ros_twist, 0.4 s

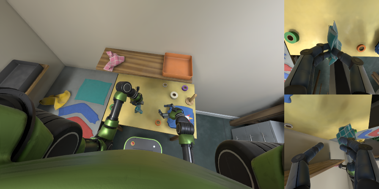R 382 -112 198, 43 63 -65, -82 57 0, 41, tips 0 -29 145, 12 28 146, -12 28 146. L 406 88 184, 3 0 -100, -12 -99 0, 0, tips 0 7 142, 12 -9 145, -12 -7 144. Base. Camera 94 8 957, 45 6 -89, 13 -99 0

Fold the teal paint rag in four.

right_twist: {linear: {x: 0.000, y: 0.000, z: 0.000}, angular: {x: 0.00, y: 0.00, z: 0.00}}
right_gripper: {position: 0.041}
right_thumb: {thumb_x: 0.000, thumb_y: 0.000, thumb_z: 0.000}
right_index: {index_x: 0.000, index_y: 0.000, index_z: 0.000}
right_middle: {middle_x: 0.000, middle_y: 0.000, middle_z: 0.000}
left_twist: {linear: {x: 0.007, y: -0.007, z: 0.032}, angular: {x: -0.03, y: -0.04, z: 0.03}}
left_gripper: {position: 0.000}
left_thumb: {thumb_x: 0.000, thumb_y: 0.000, thumb_z: 0.000}
left_index: {index_x: 0.000, index_y: 0.000, index_z: 0.000}
left_middle: {middle_x: 0.000, middle_y: 0.000, middle_z: 0.000}
cmd_vel: {linear: {x: 0.000, y: 0.000}, angular: {z: 0.000}}
